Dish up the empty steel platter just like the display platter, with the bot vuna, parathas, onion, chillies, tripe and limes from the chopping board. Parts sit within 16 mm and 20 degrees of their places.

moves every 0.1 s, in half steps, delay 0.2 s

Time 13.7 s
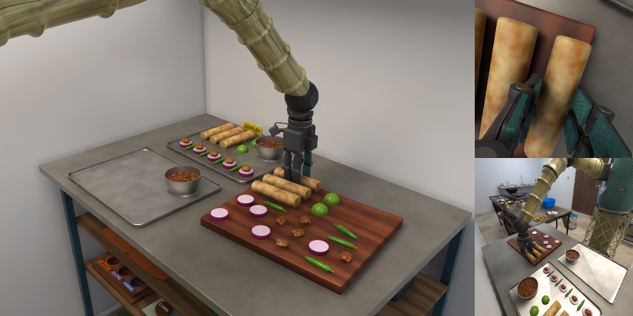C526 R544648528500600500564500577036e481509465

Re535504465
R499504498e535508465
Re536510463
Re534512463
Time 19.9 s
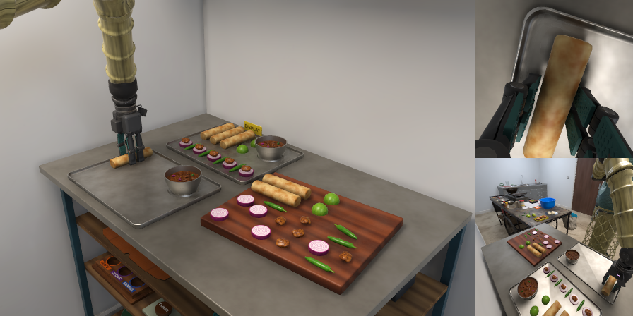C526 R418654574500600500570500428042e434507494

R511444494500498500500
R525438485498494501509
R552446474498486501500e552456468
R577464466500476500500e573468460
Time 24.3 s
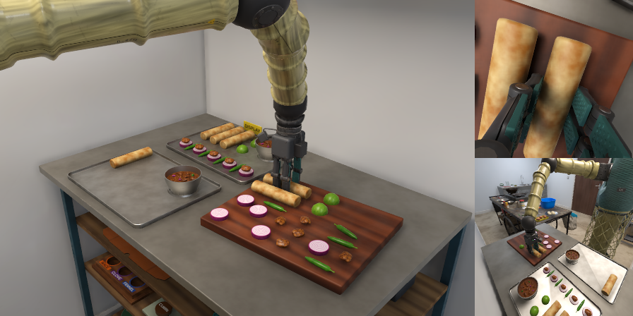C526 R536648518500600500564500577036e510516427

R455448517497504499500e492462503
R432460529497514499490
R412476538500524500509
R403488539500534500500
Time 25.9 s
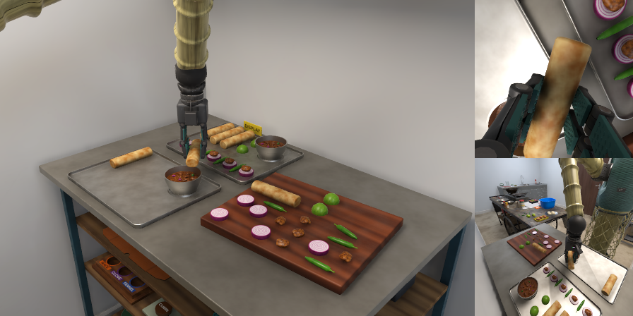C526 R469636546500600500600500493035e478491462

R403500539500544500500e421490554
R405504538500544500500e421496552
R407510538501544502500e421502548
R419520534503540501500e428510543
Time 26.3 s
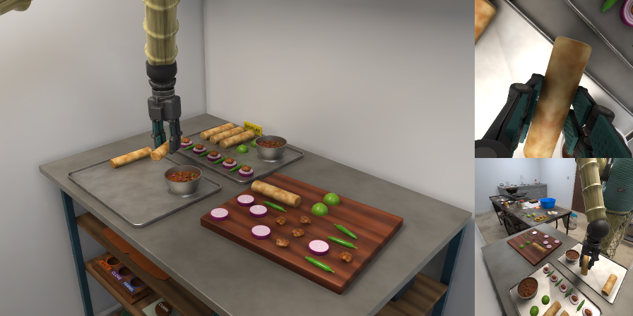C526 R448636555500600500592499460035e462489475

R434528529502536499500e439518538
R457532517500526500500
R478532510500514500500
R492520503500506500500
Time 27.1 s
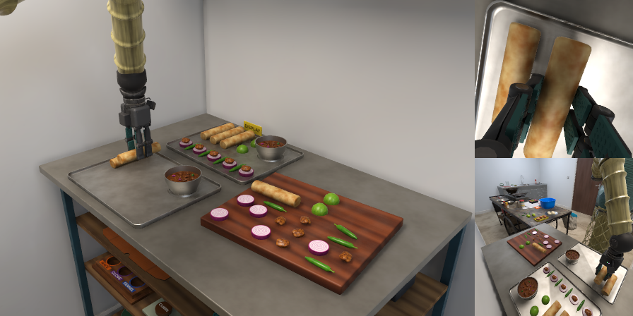C526 R427645564500600500570500429035e442495488

R504524499
R503532497
R501534497
R497526499
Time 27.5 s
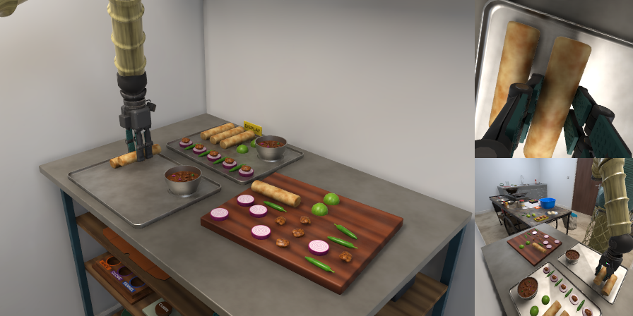C526 R428647564500600500570500429035e442497488

R498518501500500500507
hold
hold
hold
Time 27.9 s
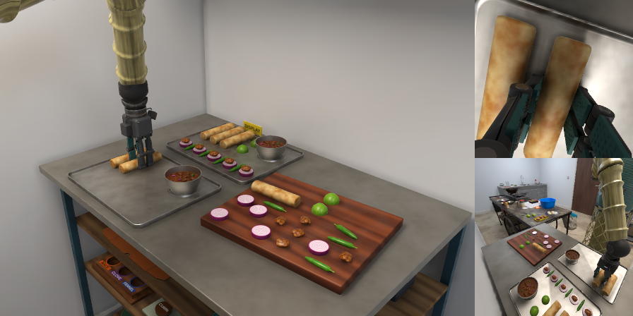C526 R428653564500600500570500429037e442502490

R499496498
R500480500
R502460499
R514442491500496500500e520454478
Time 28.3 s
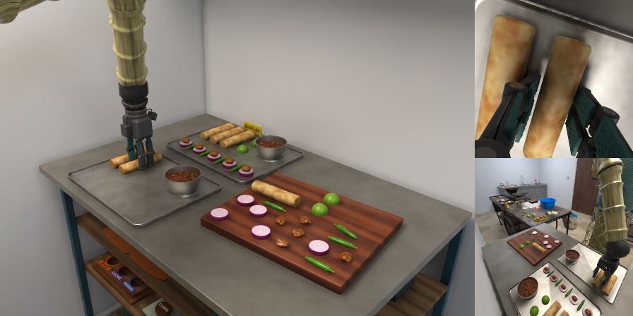C526 R428653563500600500570500429042e442501490

R530436482500490500509e538450468
R559448468501478502500
R582466455501466502500
R593482450500458500500
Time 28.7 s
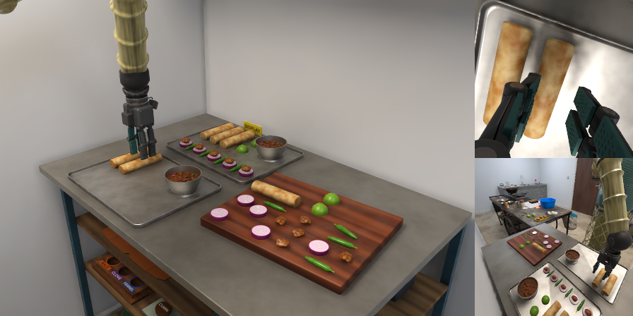C526 R431642562501600500573500431044e446492485

R594492447498454501500e586498443
R594498447498454501500e590508440
R594500447500454500500e584508438
R596502446499452498500e578510438
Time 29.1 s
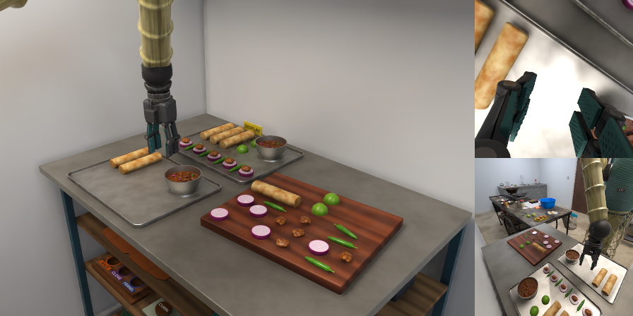C526 R451637551500600501590500456051e463488474

R593502445499452498500e577514434
R594500447500454500500
R594500447498454501500
R594500447498452501500
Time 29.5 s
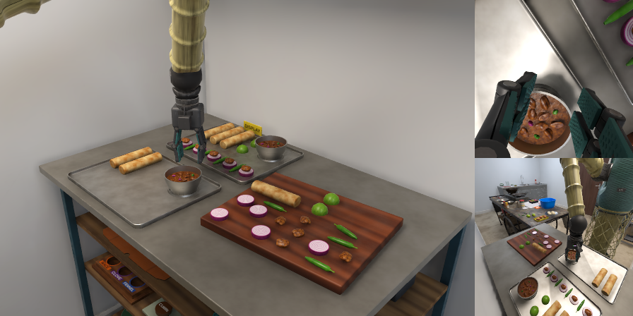C526 R472637539500600501600500491051e481490459

R595500449500452500500e562520426
R595498449499454498500e559522423
R594500447499454498500
R592500448500452500500
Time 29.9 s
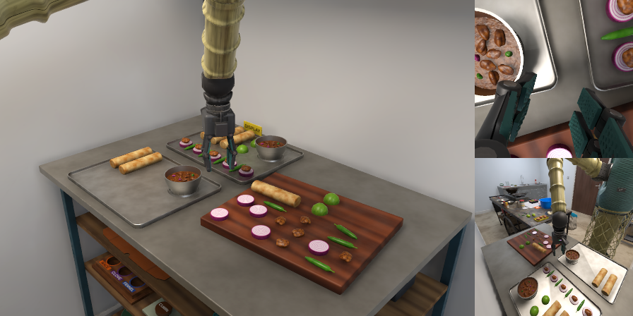C526 R493637528499600500596501528051e496494443

R591500450500452500500
R585502452500456500500e537524435
R576504457500460500500e531526443
R561504467499470498500e522522459
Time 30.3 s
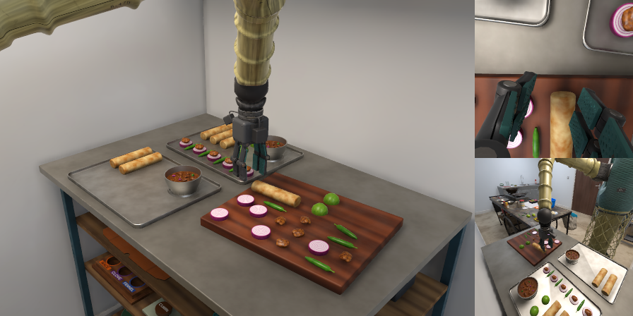C526 R514637516500600500580500560051e507499427

R539504478499482498500
R518502490
R503500497
hold
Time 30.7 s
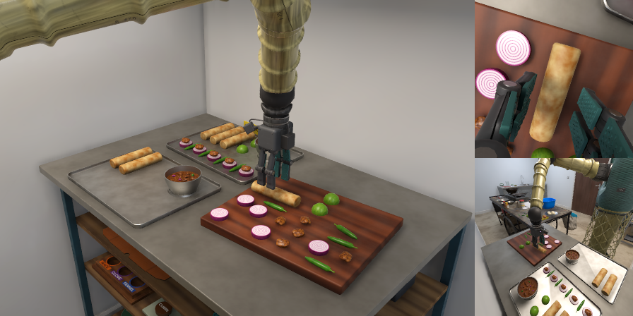C526 R528638508500600500564500577051e512504417

hold
hold
hold
R497498503
hold
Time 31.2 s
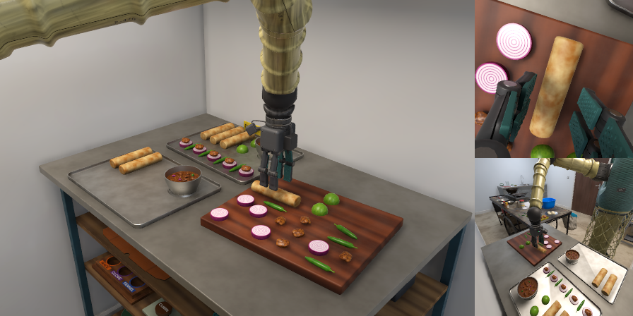C526 R528638508500600500564500577051e512504416

hold
R498500501
hold
hold
R497510499
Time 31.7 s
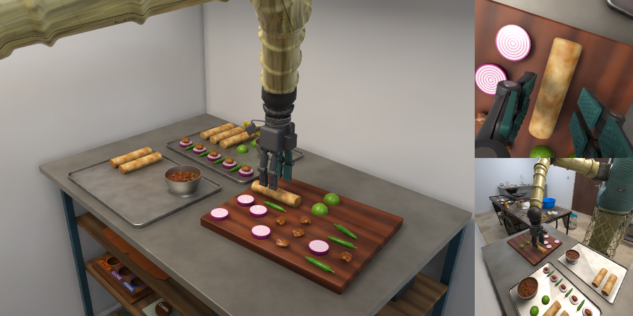C526 R528638508500600500564500577051e512504417

R497522499
R499530498
R500530500
R498526501
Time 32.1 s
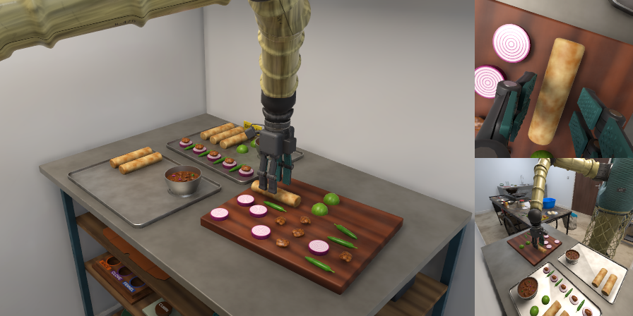C526 R528642508500600500564500577051e512505418

R498516501502500499483
R500506500
hold
hold
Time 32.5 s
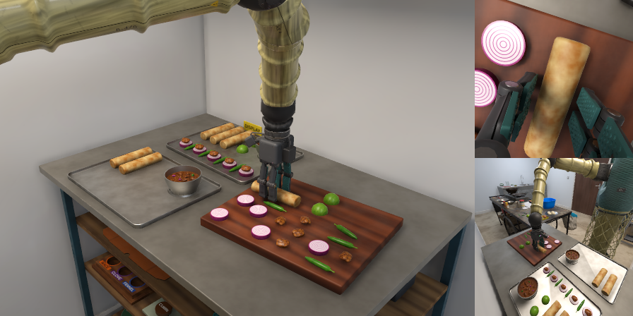C526 R528647508500600500564500577042e512509420

R498496501
R498480501
R493462504500502500500
R471450514500510500500e495468497
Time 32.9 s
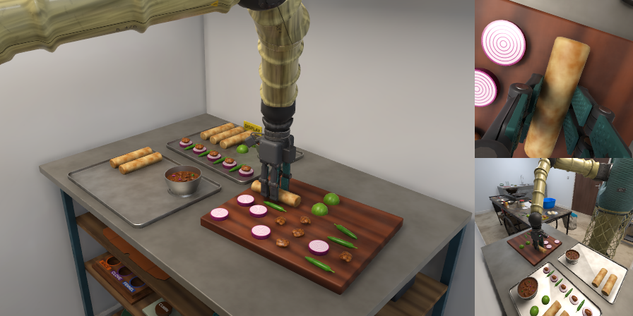C526 R528646508500600500564500577036e512508420

R447450524500522500500
R426460538500534500500
R410476545498544501500
R402488548498550501500e459468567
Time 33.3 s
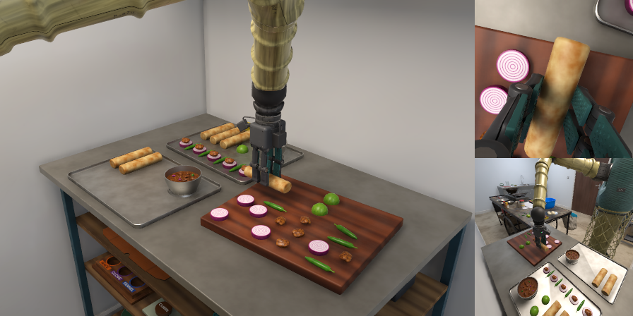C526 R520636512500600501573499569036e510501420

R403494550500550500500e457474567
R404498547500550500500e450476572
R404498547500550500500e445476574
R402498548500550500500e442478572
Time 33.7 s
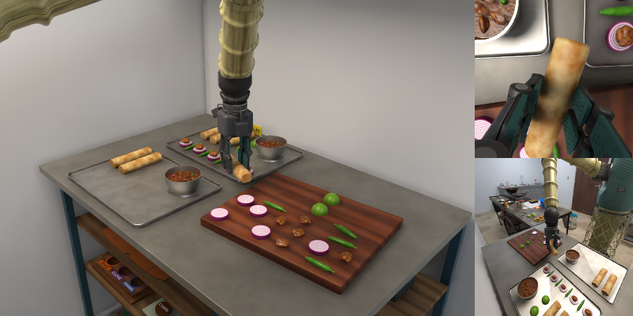C526 R499634522500600500593500537036e501493434

R403496550500550500500
R403498550501550502500
R403498550501550502500
R404500547500550500500e426486567
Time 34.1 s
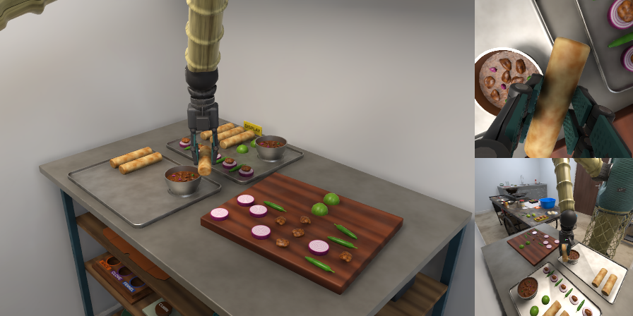C526 R478634533500600500600500500036e488488450

R404500547500550500500e424488564
R404502547500550500500e420492563
R406508547500550500500e417498562
R413520542500548500500e422510558
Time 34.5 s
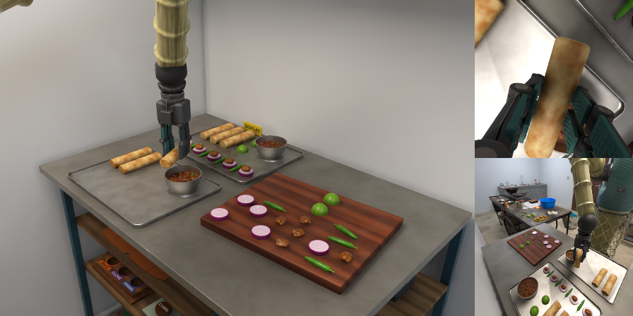C526 R456634544500600500592500462036e471485466

R428528537502542499500e431516551
R455534524503530501500e453522537
R479532511501518502500e474524524
R492520503500510500500e491514510
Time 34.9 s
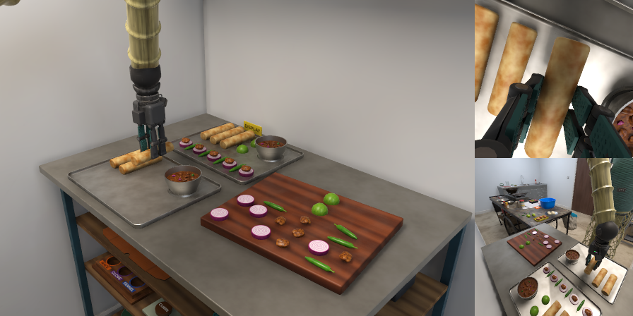C526 R439639553501600500574500433036e454486479

Re499504503
hold
hold
hold
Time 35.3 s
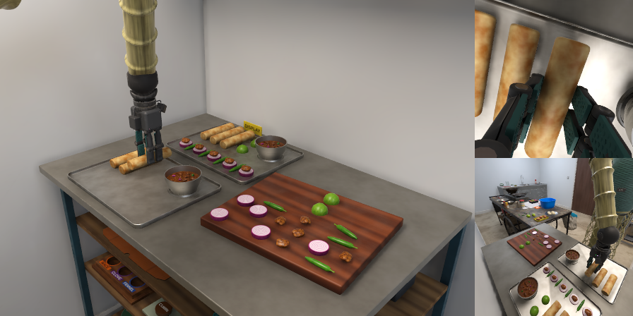C526 R437643554500600500570500428036e450490482

hold
R502500499
hold
hold
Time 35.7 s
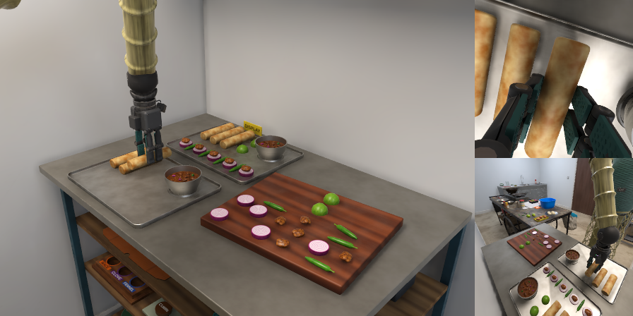C526 R437643554500600500570500428036e450489482

R500498500
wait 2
R500512500
R501526502
R501534502
R501532502
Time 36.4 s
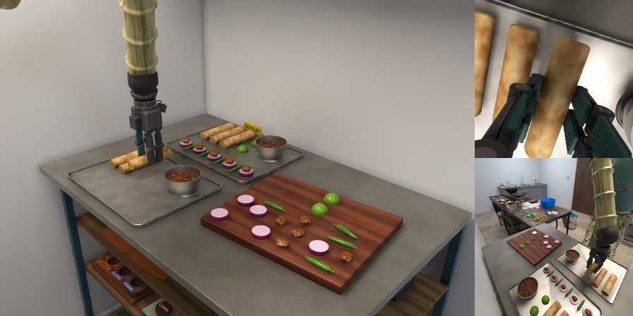C526 R438644554500600500570500428036e451490482

R500526500
R500516500500500500506
R500508500
hold
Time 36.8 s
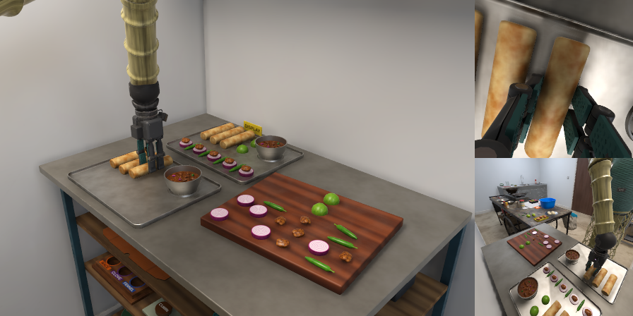C526 R438651554500600500570500429036e450496484

hold
R497496499
R497480499
R502462499
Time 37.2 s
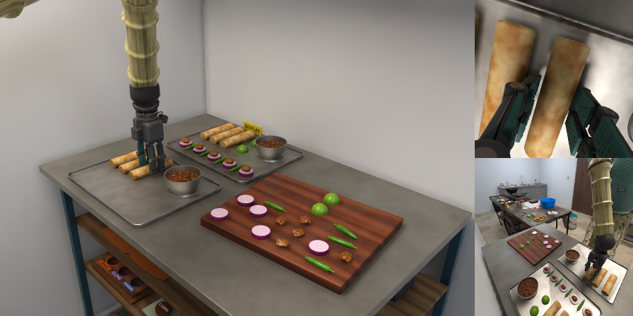C526 R438652554500600500570500429042e450497485

R518446490500496500500
R536442475500492500494
R560454459501488502500e555460452
R579470446501484502500e572474444
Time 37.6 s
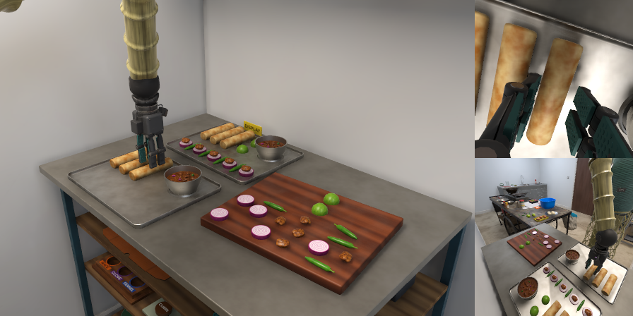C526 R439645553500600500571500429042e451490482

R588484443500478500500e575484441
R588494441500474500500e573492442
R588498441498472501500e573500442
R588500441497472499500e572502438
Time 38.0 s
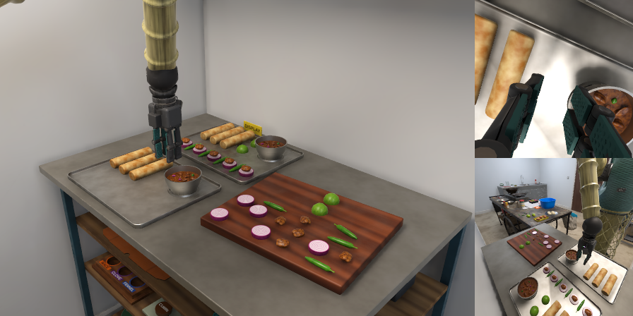C526 R455637542500600501579501439036e465483470

R590500440499472498500
R590500440500472500500
R588500441500472500500
R588502441500472500500e564514428
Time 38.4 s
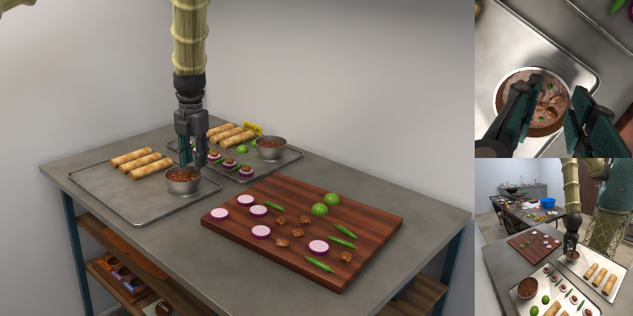C526 R475637529500600500590500457036e481483456

R588500443500472500500e563516424
R590500440499472498500e557516424
R590500440499472498500
R586500441500472500500
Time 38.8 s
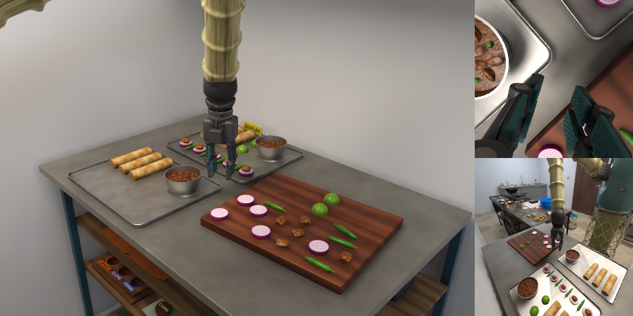C526 R495637516499600501598501478036e495486440

R586500441498472501500
R588500441499472498500e542524425
R590500442499472498500
R588500441500472500500
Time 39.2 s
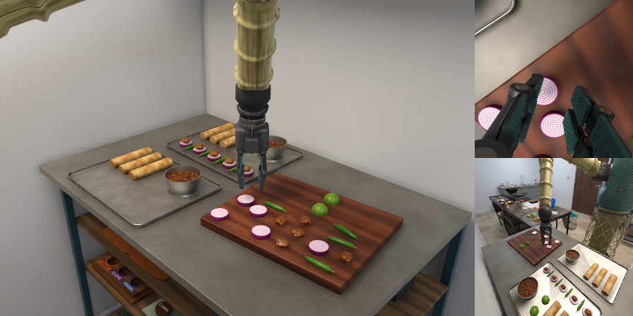C526 R515637503499600500600501500036e506490423

R588500441500472500500
R586498441499472498500e527528430
R586498443499472498500
R586500443500472500500
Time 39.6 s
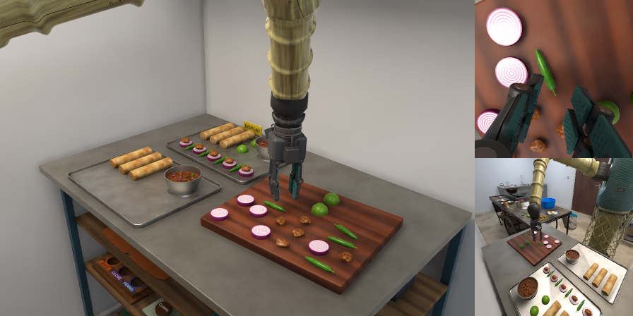C526 R535638489499600500598501521036e513495406

R581504447500472500500
R573508452499474498500e514532455
R559512461499476498500
R548514467499480498500
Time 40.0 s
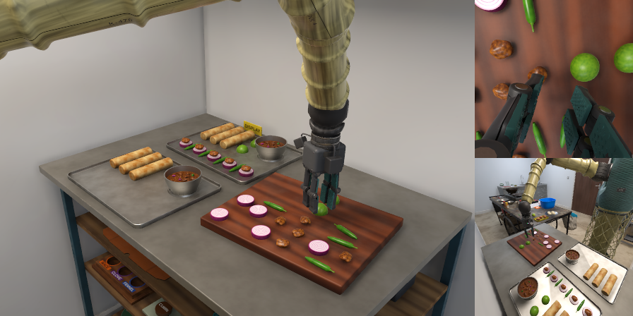C526 R554638477499600500591501542036e518502393

R531518479502488499500
R518520490502494499500
R507514496
R499504498
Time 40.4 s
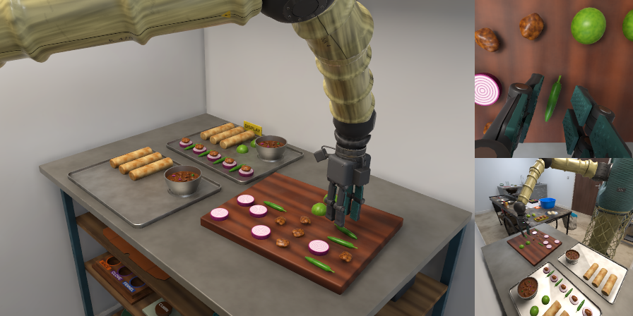C526 R565641470499600501584500555036e520508387

R498496501499500498500
hold
R498500501500500500490
R497516499
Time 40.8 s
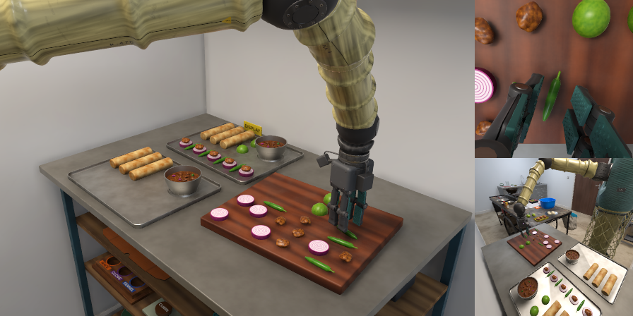C526 R566643469500600501583500556036e520509387

R497528497
R497526499
R498518501
R498508501
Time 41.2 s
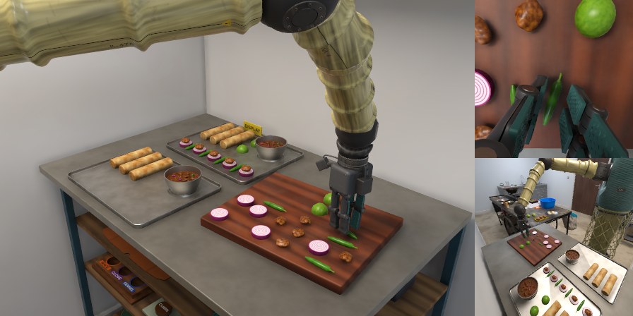C526 R566647469500600501583500556026e520511388

hold
R498500501500500500484
hold
hold
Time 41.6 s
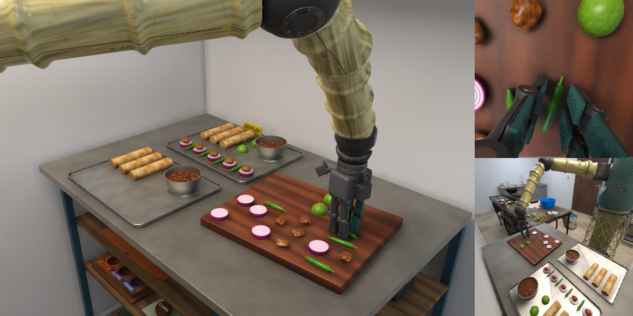C526 R566649468500600501583500556026e520513389

hold
R498496501
R496480501
R491460503
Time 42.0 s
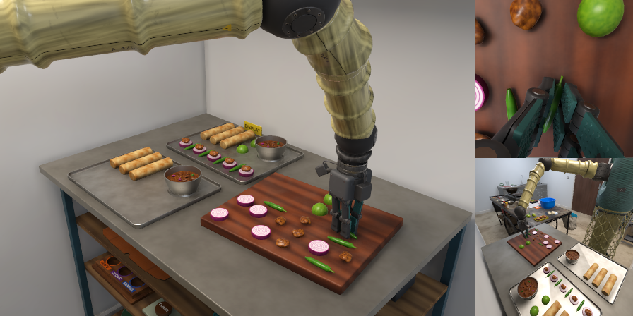C526 R566649469500600501583500556011e520513390

R470450512499502498500e497466491
R446450522498506501500e492458496
R425460534498512501500e491460511
R408476541500516500500
